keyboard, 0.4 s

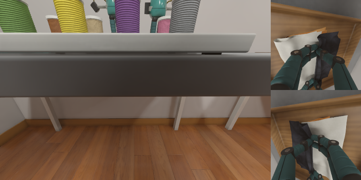R 79 -33 450, 0 94 33, 2 33 -94, 0, tips 0 -17 143, 12 -5 144, -12 -5 144. L -73 -41 456, 1 94 34, -2 -34 94, 0, tips 0 8 145, 12 -2 147, -12 -3 146. Base. Head 0 23. Camera 3, 0 39 92, 100 0 0

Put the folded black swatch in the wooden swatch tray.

R> r2 s5 k2 z37 thumb 0 -20 6 index 0 34 6 middle 0 34 6 L> a1 r2 s5 k2 z39 thumb 0 33 8 index 0 -35 6 middle 0 -31 6
